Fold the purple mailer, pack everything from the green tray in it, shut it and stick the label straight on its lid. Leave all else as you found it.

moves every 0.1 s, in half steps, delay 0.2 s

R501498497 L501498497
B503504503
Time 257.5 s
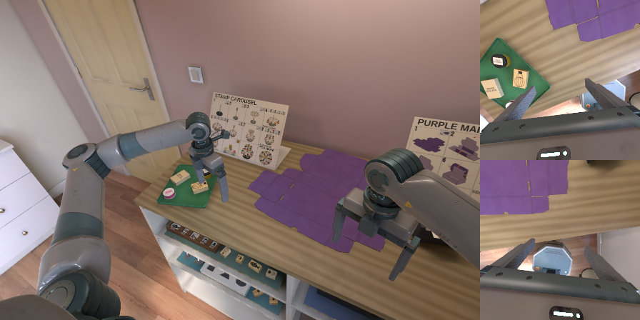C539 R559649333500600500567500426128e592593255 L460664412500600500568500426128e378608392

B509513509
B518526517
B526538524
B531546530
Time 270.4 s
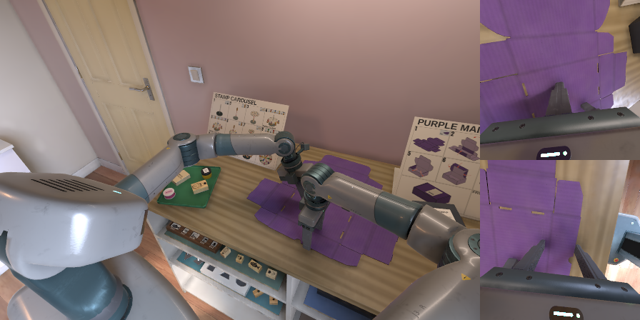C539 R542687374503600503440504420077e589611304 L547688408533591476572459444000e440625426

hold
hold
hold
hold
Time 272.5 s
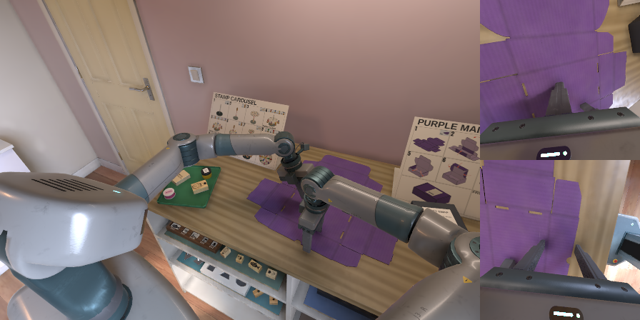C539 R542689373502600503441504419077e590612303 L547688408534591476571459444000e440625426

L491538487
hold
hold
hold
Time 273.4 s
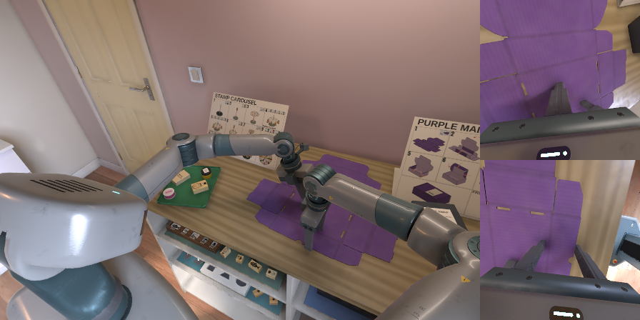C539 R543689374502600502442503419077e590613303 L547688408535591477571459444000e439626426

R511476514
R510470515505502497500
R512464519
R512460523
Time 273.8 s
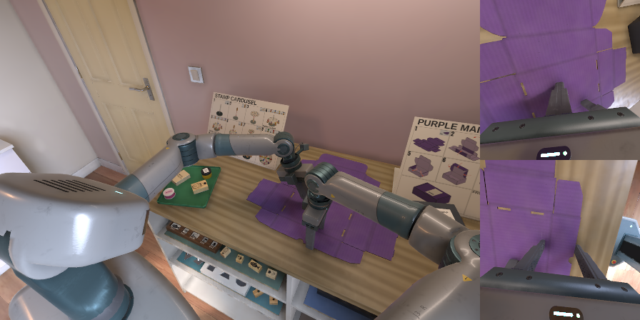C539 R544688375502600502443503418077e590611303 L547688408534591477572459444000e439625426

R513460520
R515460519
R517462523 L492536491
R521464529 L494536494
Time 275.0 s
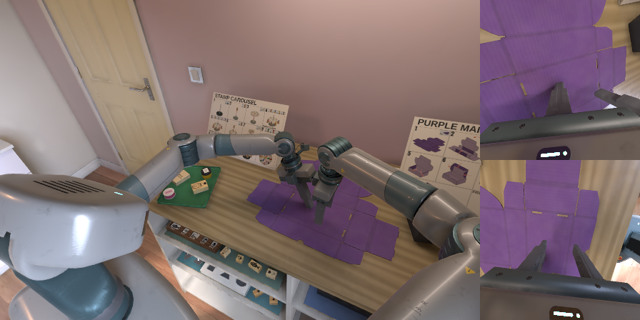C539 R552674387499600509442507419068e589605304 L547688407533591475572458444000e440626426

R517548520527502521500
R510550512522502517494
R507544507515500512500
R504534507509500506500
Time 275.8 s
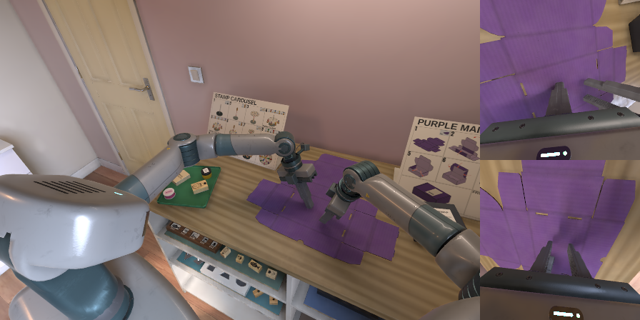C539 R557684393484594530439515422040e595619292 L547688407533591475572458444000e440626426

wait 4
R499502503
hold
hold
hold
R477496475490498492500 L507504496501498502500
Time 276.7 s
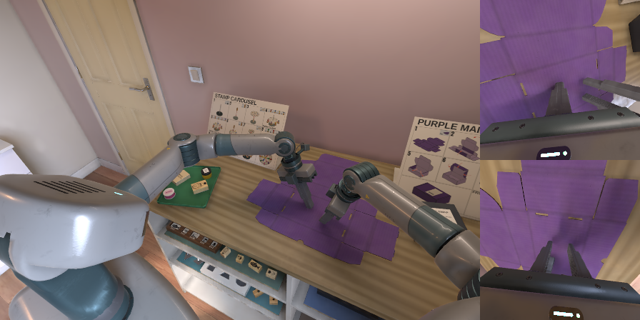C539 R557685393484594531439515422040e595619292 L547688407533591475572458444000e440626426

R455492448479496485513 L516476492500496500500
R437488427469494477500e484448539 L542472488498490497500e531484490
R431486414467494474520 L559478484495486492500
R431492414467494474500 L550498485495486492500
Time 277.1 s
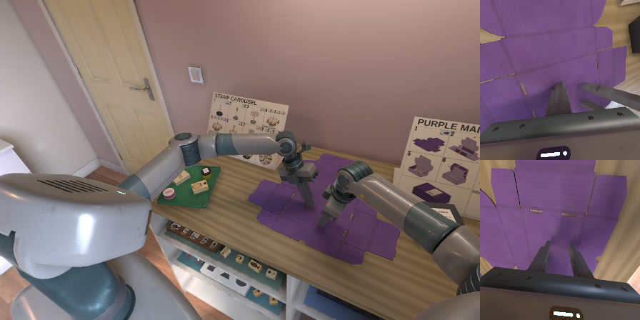C539 R554685390486595527440514421046e595618293 L548688407533591475572459444000e441625426

R439506423471496476510 L530522488
R457528447478496483500 L511542495
R476542470 L504548500
R491538487 L500546500
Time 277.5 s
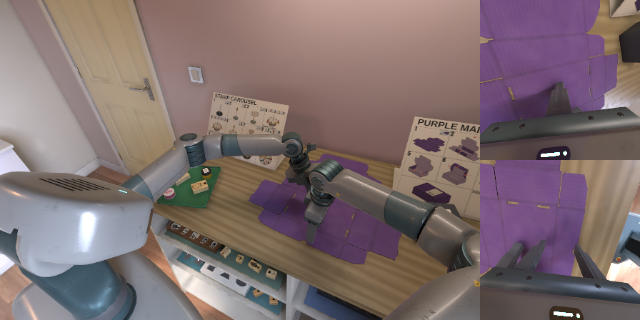C539 R544684378499599511444508418076e591610300 L555687405537589475574455450000e445625424

R500526496
R509512511 L496542498
R517506523 L494542494
R520504528 L493542493
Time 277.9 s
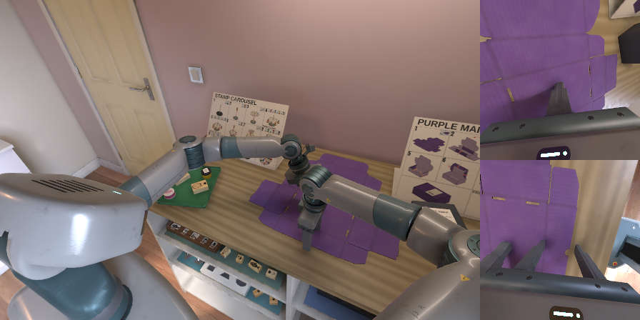C539 R541689374503600505445506417076e589612304 L556688405540588475573453451000e445627424

R517500527 L492542491
R512494519507502496500
R509486513513502491500
R508476512525502487500
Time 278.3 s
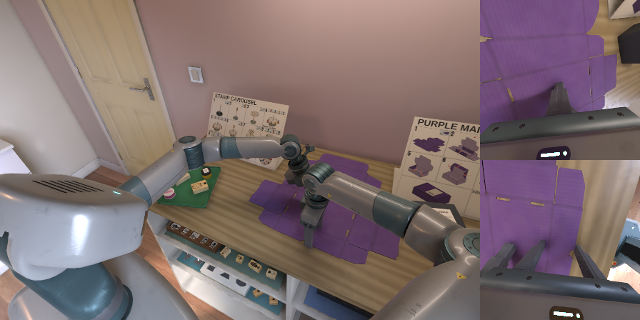C539 R543689376502600503446504416077e589612305 L556688405540588475573453451000e444628424

R508470512530500483500
R508474512525500487500
hold
hold
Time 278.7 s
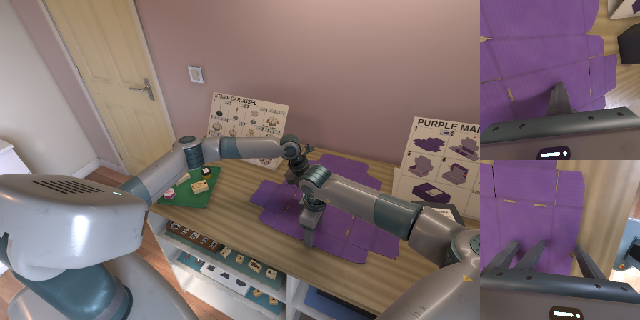C539 R543686377508599512446515417077e590611303 L556688405540588475573453451000e444628424

R508494512507502496500
hold
hold
hold
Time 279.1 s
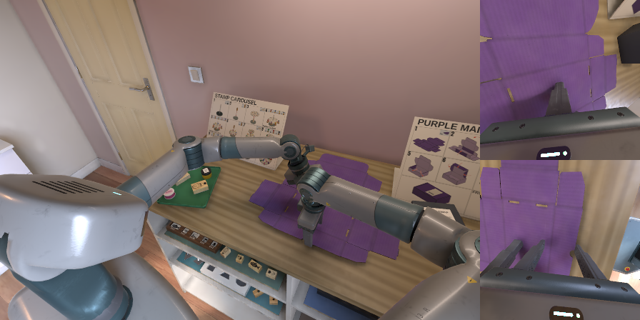C539 R543685377510598515446518418077e590610302 L556688405541588476573453451000e444628424

R511484517513498494500 L491542489
R514474522518496491500 L490542488
R516464525521496489500e504478491
R519458530520498487500e501470494
R513462525
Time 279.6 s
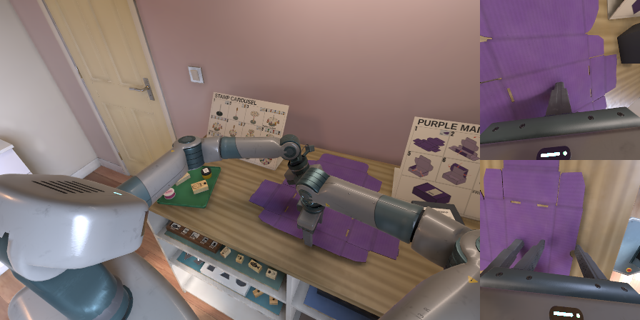C539 R543684377511598517447520418078e591609302 L556688405541588476573453451000e444628424

R513460520507500496500
R515464524498500501500
R520468528492500505500
R523478535481500512500 L492542491
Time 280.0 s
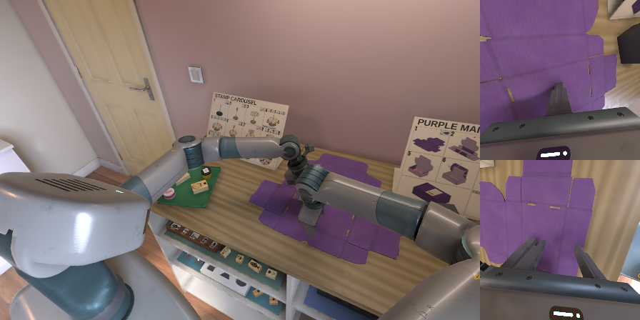C539 R546678381516595526449530419076e591605301 L556688405541588475573452451000e444628424

R526484540476500518500 L493542493
R525490539477500524500 L494542494
R524496534483500530492 L495542496
R533504529498500530500
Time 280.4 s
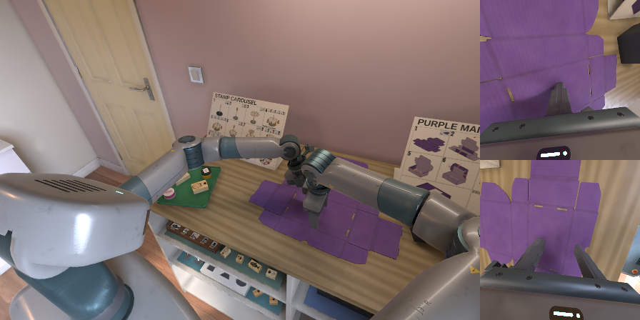C539 R549674386512598518448522418076e589603304 L556688405541588476573453451000e444628424

R542514525511500529490
R550526518523500525500
R551540510528502525488 L495542496
R546548501527502521500
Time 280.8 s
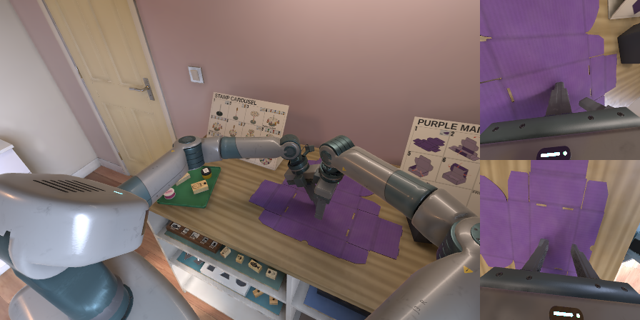C539 R552673391498599512446509417058e589606304 L556688405540588475573453451000e444628424

R537552495522502517494
R526544496
R514534500509500506500
hold
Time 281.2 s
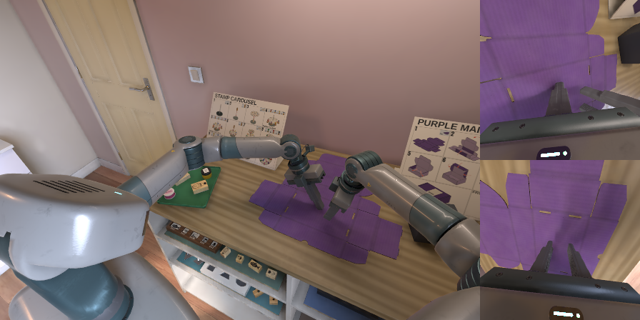C539 R560680392485595526444514419040e595615293 L556688405540588475573453451000e444628424

hold
hold
hold
R480498468498502494500 L498528497
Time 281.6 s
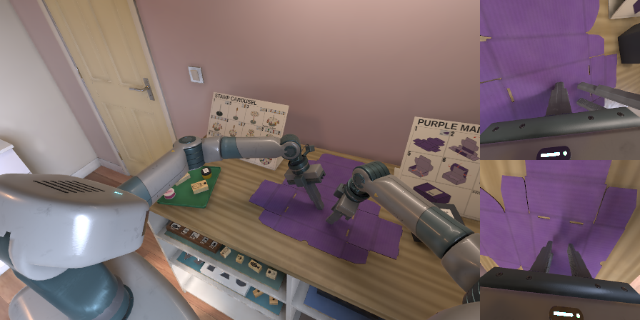C539 R562684392483594530443515419040e596619290 L556688405540588475573453451000e444628424

R459496436498502485507 L499514491
R441492407496502479500 L487512473e500498500
R433490395495500477507 L473512451e487496506
R430488390495500477500 L457512433
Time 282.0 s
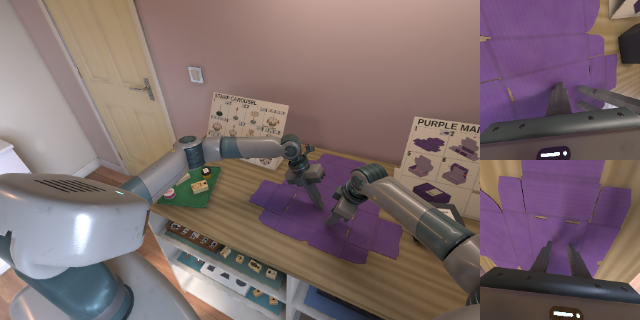C539 R560684389485594530443516419047e597618288 L556688405539588475574453451000e445627424

R427488390495500477507e506468487 L449514424
R427488390497502476500 L445514421
R430490390495502477507 L445514421
R430490390495502477500 L445514421
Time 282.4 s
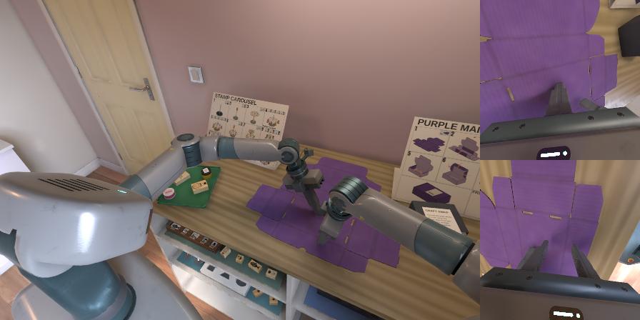C539 R550683373497596528445522419061e598614283 L552688397539589476574454451000e441626425

R430492390495502477507 L447514420
R430502390495500482500e486490537 L447514420
R433512395496500486500e489502535 L449514424
R451514422e491506527 L463514445e494504502
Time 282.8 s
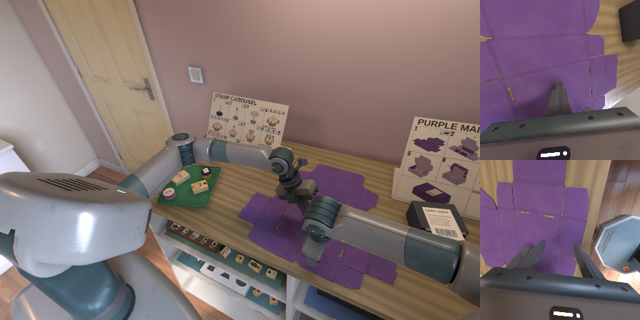C539 R539681356510596527447528420075e598610285 L545688386539589476574454451000e437626427

R470510453 L478514469
L489514490
hold
hold
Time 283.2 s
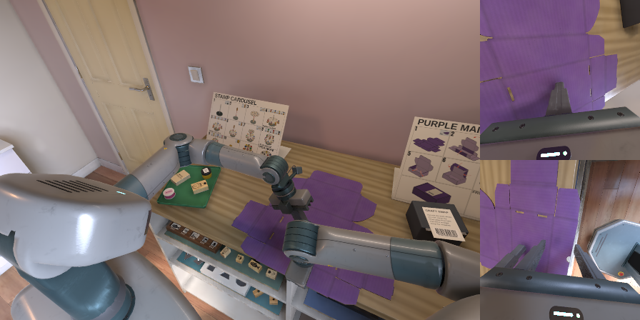C539 R531683343516595526449530419075e596610290 L539688377539589476574454451000e435626427

hold
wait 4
R497498499
hold
hold
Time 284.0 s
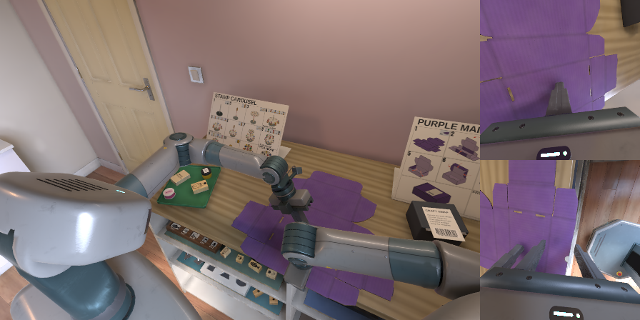C539 R530683342516596525449529419075e596610290 L539688377539589475574454451000e435626427

hold
R503514501 L498524497
R507528503 L500532496
R510540505 L501534494
R513542506500502500500
R510532505
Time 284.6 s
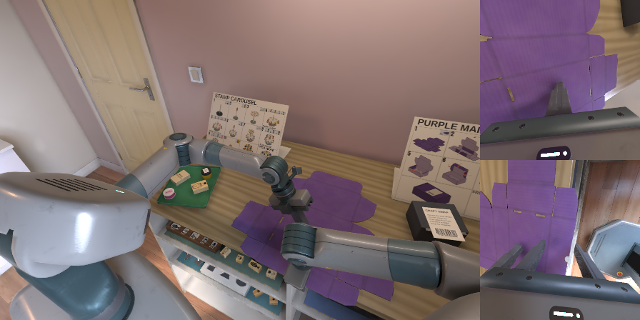C539 R530684342516596525449529419075e596611290 L539688377539589475574453451000e435626427

R508518505
R508506509
R510496515
R511484517
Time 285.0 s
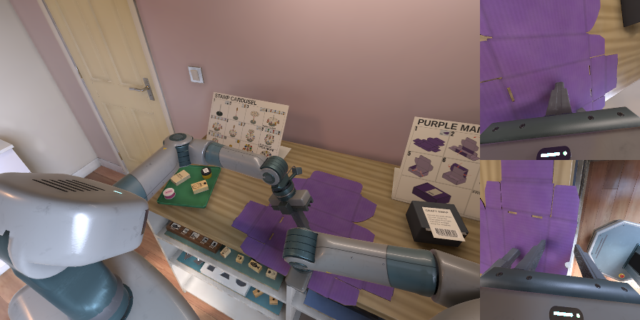C539 R532690343516596525449529419075e596616289 L539688377539588475574453451000e435626427

R511472514
R510460512
R514450517e502456496
R516444525501500502500
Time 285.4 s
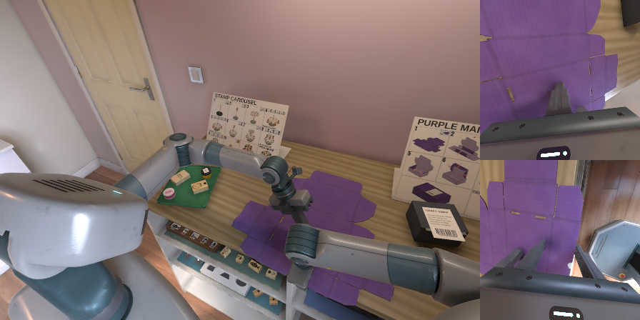C539 R533688344516596524449529419075e596615289 L539688377539589475574454451000e436626427

R520444532499500503500
R524450537496500505500
R527456542492500505500
R531466549487502509500
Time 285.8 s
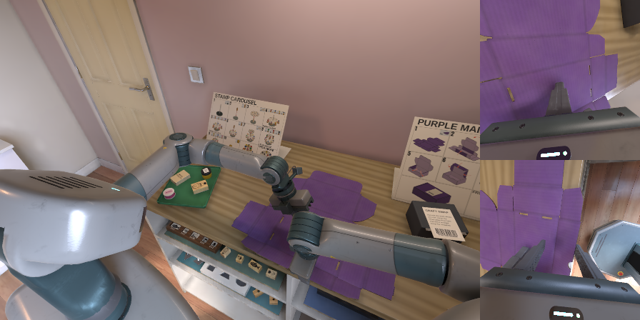C539 R534682346515596523449528419076e597608288 L540688377539589475574454451000e436626427

R534474550486502511500
R532482546494500516500
R529488541503500519492
R528498537511500521500
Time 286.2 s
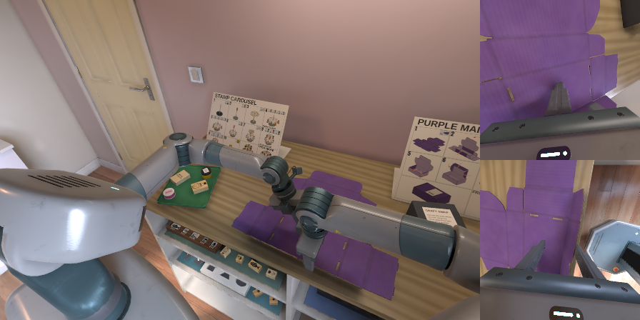C539 R538675353510598516447519417075e597604288 L540688377540588475574453451000e436626427

R527508535518500524485
R526522533519500526500
R522536531520500528488
R518546524519500526500
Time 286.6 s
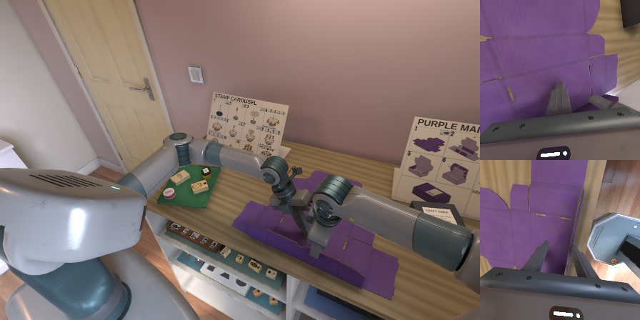C539 R541674358501599517446515417058e599607283 L540688377540588475574453451000e436626427

R512550516516500521494
R509544511511500514500
R508538509
hold
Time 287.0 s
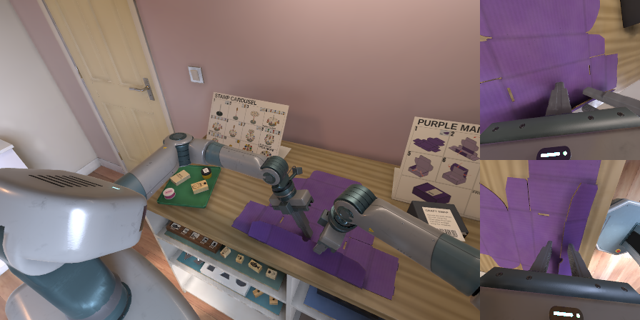C539 R544679362487596526444514419041e601615274 L540688377540588475574453451000e436626427

hold
R505524504
hold
hold
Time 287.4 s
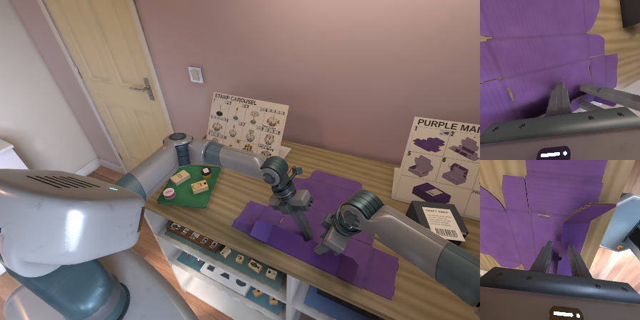C539 R545682363482594529443514419040e601618271 L540688377540588476574453451000e436626427

hold
hold
R484480479502490496500
R466446458503478493500
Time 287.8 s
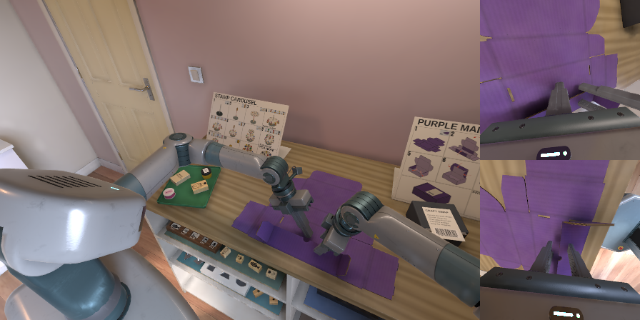C539 R545683364482594530443515419040e601618271 L540688377540588475574453451000e436626427

R455420436505468492500
R457410425504462491497
R478430414504456491500
R504458405504452491488
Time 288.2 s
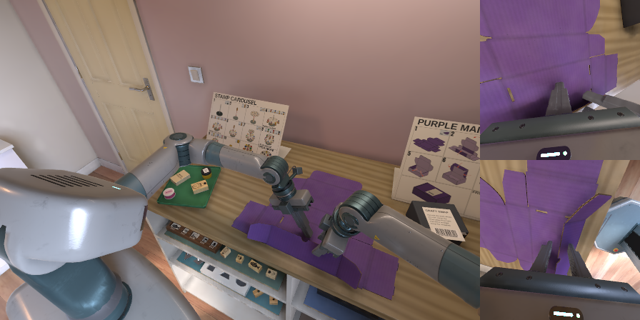C539 R542677359482594529450517415040e602615270 L540688377539588475574453451000e436626427

R524482397504450491500e509486399
R536494396504448491487
R540502399502448489500
R538514407502448489488
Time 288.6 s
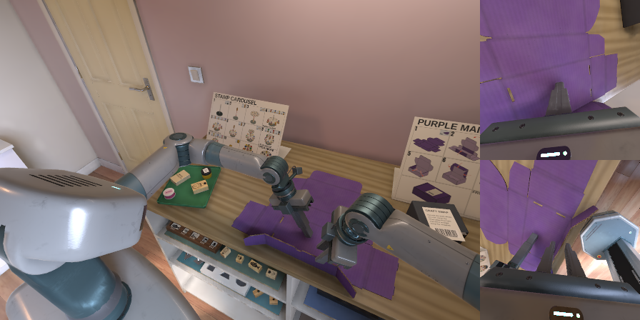C539 R540669346480594527473521406025e603610259 L540688377540588475574453451000e436626427

R531536430502448489500
R527556457502448489500
R534564483502446489500
R549558502504448488500
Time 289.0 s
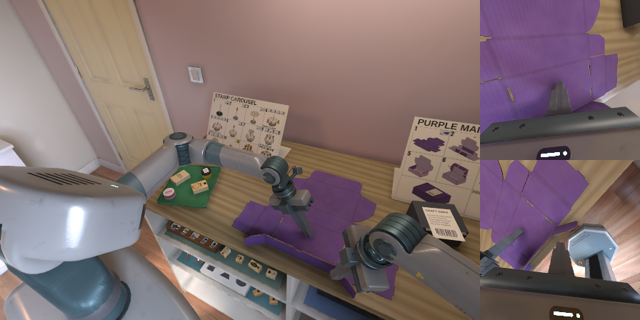C539 R546670331479595524501524403000e603611243 L540688377539589475574454451000e436625427

R562542520504448488500
R568528532504448488500
R562520548504448488500e503504546
R552516559504448488500e504500562
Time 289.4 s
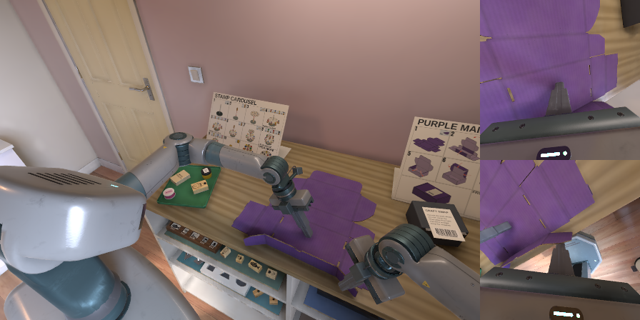C539 R553679330478596519529525408000e603615240 L540688377539589475574454451000e436625427

R531514568504448488500e503498576
R515512571504448488500
R492512574504448488500
R472512572504448488500
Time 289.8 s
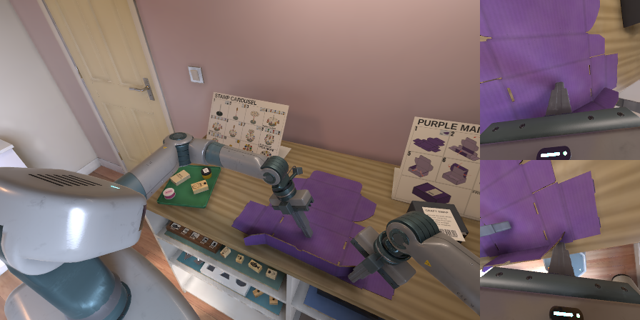C539 R561682337479596516552525418000e604615248 L540688377539589475574454451000e436626427

R444512564504454491500
R420512553503460493500
R406512531497472499500
R407512510493482504500
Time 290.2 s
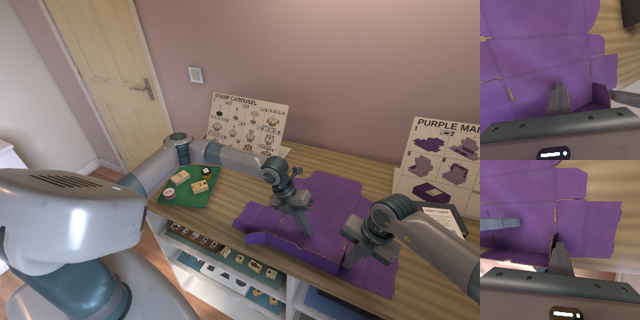C539 R558684349481598511576522439000e603616263 L540688377539589475574454451000e436626427

R431508496492492505500
R468506494
R530502502
R583500507500500500500e505492475
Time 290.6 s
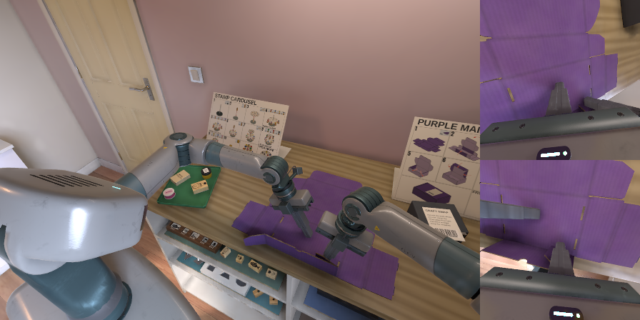C539 R546685352480598507583521448000e601618274 L540688377539589475574453451000e436626427

R621498496498500494500
R636496479499500487500
R639490466498502482500
R641486457497502481527
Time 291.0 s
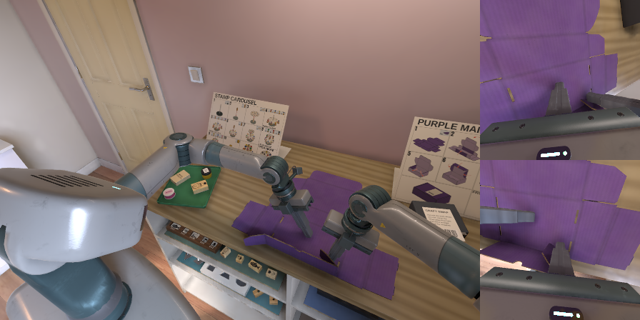C539 R552686353480598505583520448000e601617272 L540688377539588475574453451000e436626427

R639480454497502481500
R631480457497500481540e506474446
R598484468498500485540
R558490482498500489530
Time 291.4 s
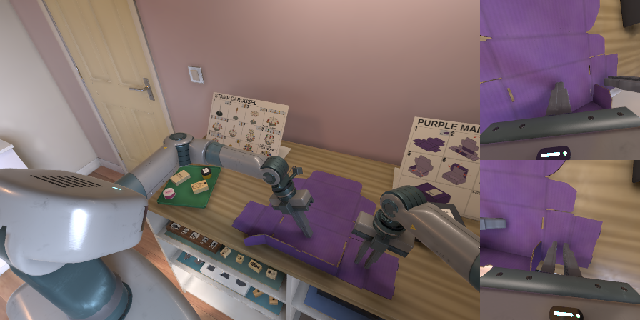C539 R574684347488599504584512448027e603614262 L540688377539589475574453451000e436626427

R523496492
hold
hold
hold
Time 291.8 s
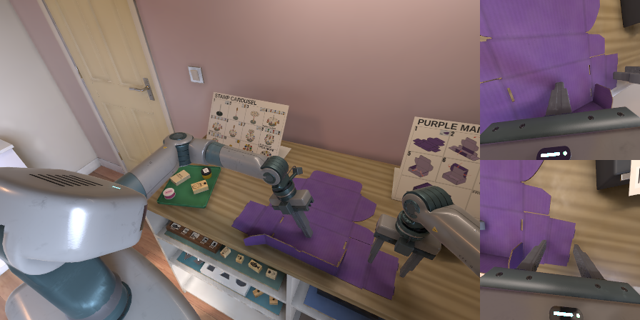C539 R586682343495600503585506448070e603612258 L540688377539589475574454451000e436625427

hold
hold
hold
R501500502
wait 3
R500528500 L498536494
R499552498 L498540494
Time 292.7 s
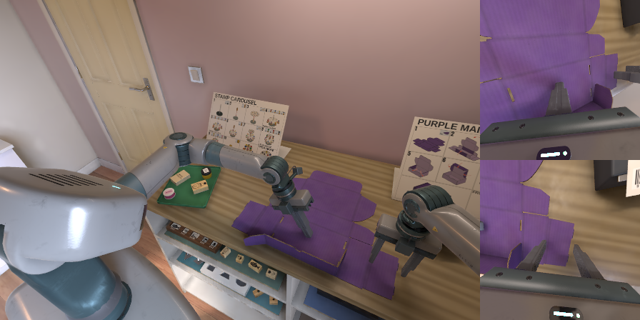C539 R586682343495600503585506448070e603611258 L540688377539589475574454451000e436625427

R499554498
R498536501
R489516509
R478506514
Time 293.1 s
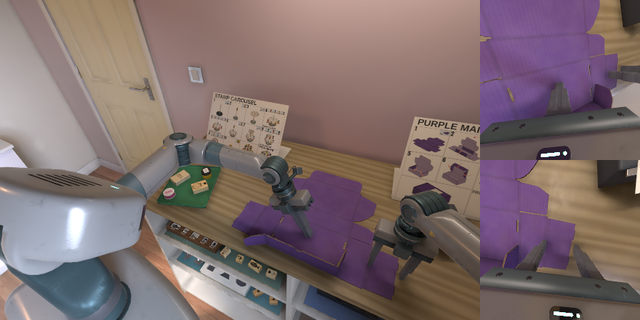C539 R586687343495600503585506448070e603614258 L540688377540588475574453451000e436626427

R475504516
R478502514
R481496512
R482490509
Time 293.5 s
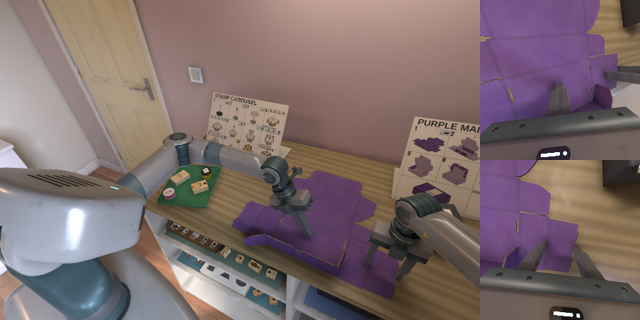C539 R585689344496600503585505448071e603615260 L540688377539588475574453451000e436626427

R480480510
R479472511
R476464515
R471460518
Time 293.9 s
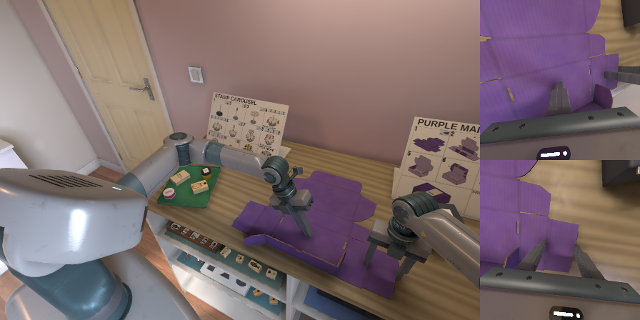C539 R585688344498600502585503447072e603614261 L540688377539589475574454451000e436625427

R466458522
R463458524
R458460527
R451464531
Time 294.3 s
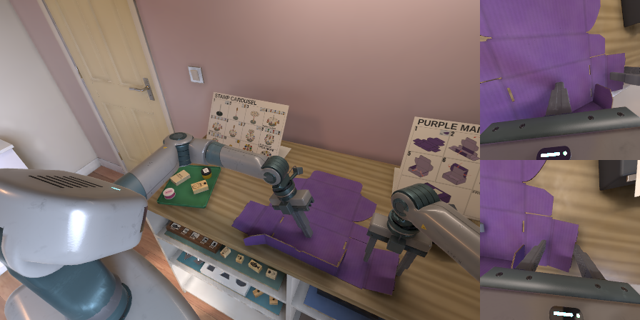C539 R583682345498600501585502447072e603612262 L540688377539589475574454451000e436625427

R446474534
R444482536
R449492532e495494529
R460502526
